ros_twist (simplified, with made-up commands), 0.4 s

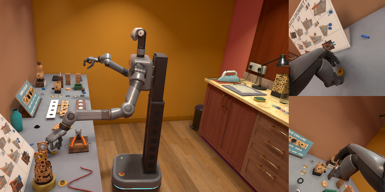R 528 -396 309, 57 -9 -82, 80 -14 58, 26, tips 16 25 124, 25 68 124, 6 68 124, -13 40 66. L 574 591 35, 1 1 -100, -77 -64 -2, 43, tips 17 -17 123, 26 -76 125, 6 -76 125, -13 -40 67. Base. Camera 219 1713 809, -12 -93 -34, -99 10 9

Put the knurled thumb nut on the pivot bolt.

right_twist: {linear: {x: 0.000, y: 0.000, z: 0.000}, angular: {x: 0.00, y: 0.00, z: 0.00}}
right_gripper: {position: 0.026}
right_thumb: {thumb_x: 0.000, thumb_y: 0.000, thumb_z: 0.000}
right_index: {index_x: 0.000, index_y: 0.000, index_z: 0.000}
right_middle: {middle_x: 0.000, middle_y: 0.000, middle_z: 0.000}
right_ring: {ring_x: 0.000, ring_y: 0.000, ring_z: 0.000}
left_twist: {linear: {x: 0.000, y: -0.002, z: -0.041}, angular: {x: 0.00, y: 0.00, z: 0.00}}
left_gripper: {position: 0.042}
left_thumb: {thumb_x: 0.000, thumb_y: 0.000, thumb_z: 0.000}
left_index: {index_x: 0.000, index_y: 0.000, index_z: 0.000}
left_middle: {middle_x: 0.000, middle_y: 0.000, middle_z: 0.000}
left_ring: {ring_x: 0.000, ring_y: 0.000, ring_z: 0.000}
cmd_vel: {linear: {x: 0.000, y: 0.000}, angular: {z: 0.000}}
